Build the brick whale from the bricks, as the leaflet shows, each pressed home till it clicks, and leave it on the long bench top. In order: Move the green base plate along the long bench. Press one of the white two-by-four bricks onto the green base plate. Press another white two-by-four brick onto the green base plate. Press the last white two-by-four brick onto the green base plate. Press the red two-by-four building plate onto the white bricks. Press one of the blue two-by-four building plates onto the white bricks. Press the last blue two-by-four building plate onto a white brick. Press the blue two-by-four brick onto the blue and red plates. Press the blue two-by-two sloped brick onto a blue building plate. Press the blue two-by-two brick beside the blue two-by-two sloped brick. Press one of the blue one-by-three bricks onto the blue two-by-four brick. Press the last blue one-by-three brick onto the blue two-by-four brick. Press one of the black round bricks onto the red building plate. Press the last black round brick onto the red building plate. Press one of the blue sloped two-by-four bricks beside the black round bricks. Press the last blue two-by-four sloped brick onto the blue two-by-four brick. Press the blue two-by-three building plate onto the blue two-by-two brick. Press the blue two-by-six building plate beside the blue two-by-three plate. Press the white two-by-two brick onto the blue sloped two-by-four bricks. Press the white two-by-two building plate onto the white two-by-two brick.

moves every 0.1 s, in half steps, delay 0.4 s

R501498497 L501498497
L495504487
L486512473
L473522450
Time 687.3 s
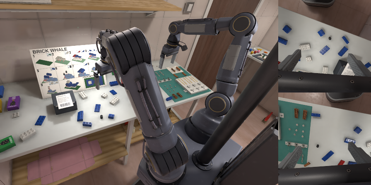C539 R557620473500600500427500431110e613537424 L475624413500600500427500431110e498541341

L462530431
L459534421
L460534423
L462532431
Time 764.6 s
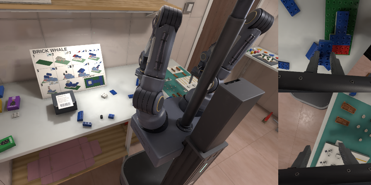C539 R620658481500600500419500558066e638534442 L529664463499600500579501438024e536540421

hold
L501502497
L499500498
hold
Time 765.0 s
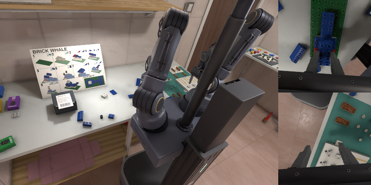C539 R620658482500600500419500558066e638534442 L535669460500600500581500441024e540542423

hold
hold
L499504498
L499508498
L499510498
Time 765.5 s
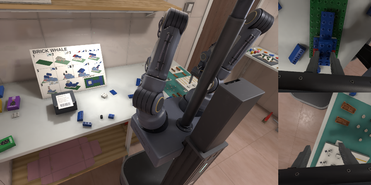C539 R620658482500600500419500558066e638534442 L535670460500600500581500441024e540542423

L499510498
L499510498
L499508498
L499510496
L499514496
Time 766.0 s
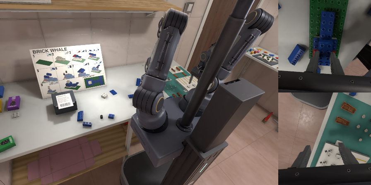C539 R620658482500600500419500558066e638534442 L535671460500600500581500441024e540544425

L499518496
L499522496
L499522496
L499524496
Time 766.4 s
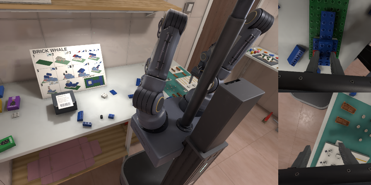C539 R620658481500600500419500558066e638534442 L535672460500600500581500441024e540544425

hold
hold
L499512496500500500510
L499500496500500500509
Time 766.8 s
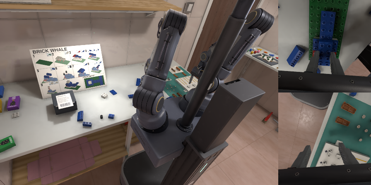C539 R620658481500600500419500558066e638534442 L535673460500600500581500441024e540544426

L499496498
hold
L499496498
L499494496
L499478496
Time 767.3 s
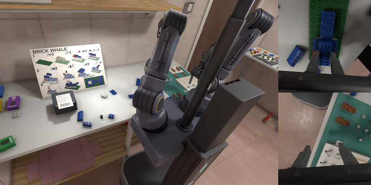C539 R620658482500600500419500559066e638534442 L535673460500600500581500441034e540544425

L499458498
L499436498
L499426498
L499432498
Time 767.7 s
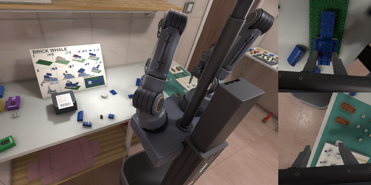C539 R620658482500600500419500558066e638534442 L535672460500600500581500441033e540543424

L499444498
L499458498
L499472498
L499486498
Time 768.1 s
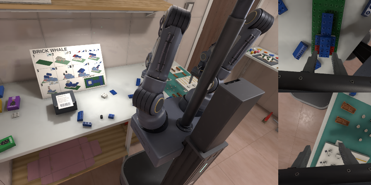C539 R620658481500600500419500558066e638534442 L535657460500600500581500441033e540537412

hold
hold
hold
hold
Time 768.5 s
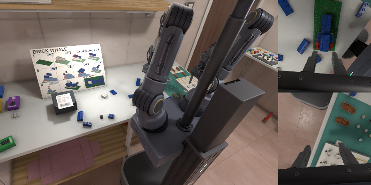C539 R620658481500600500419500558066e638534442 L535650460500600500581500441033e539535407

B500501500
B497507500
B491520499
R498498494500500500500 L497498492500500500500 B485534499
B481545499
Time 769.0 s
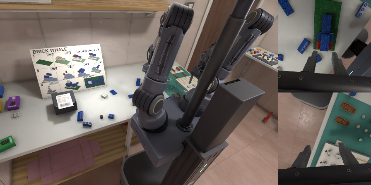C539 R620658481500600500419500558066e638534442 L534651460500600500581500441033e538535407

L496498495 B478552499
B476555499
B477553499
B480546499
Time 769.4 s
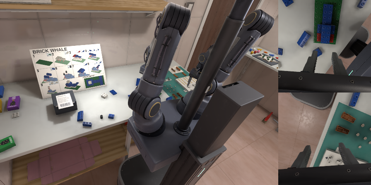C539 R610658468500600500419500559066e630534431 L524650447500600500581500441033e530534396

L502500499 B485536499
B490524500
hold
hold
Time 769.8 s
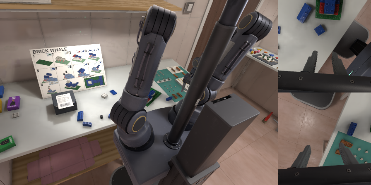C539 R597658451500600500419500559066e615534412 L511650430500600500581500441033e516535378

hold
hold
hold
hold
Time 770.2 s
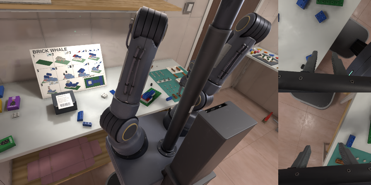C539 R593658447500600500419500559066e611534407 L508650426500600500581500441033e512535372

hold
L497502497500500500495
L484512491500494500500
L469528484500486500500
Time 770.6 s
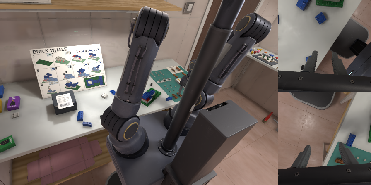C539 R593658447500600500419500559066e611534407 L508650426500600500581500441033e512535373

L449548476500474500500
L433562469502464499500
L428568464502456499500
L428566466502454499500
L436560470500462500500
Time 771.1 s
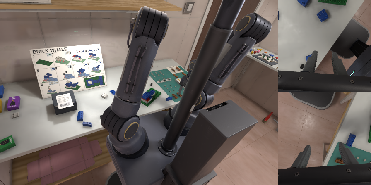C539 R593658447500600500419500559066e611534407 L504655424500600500584500447029e510536376

L446550475500470500500
L458538479501480502500
L474524486501488502500
L486512490
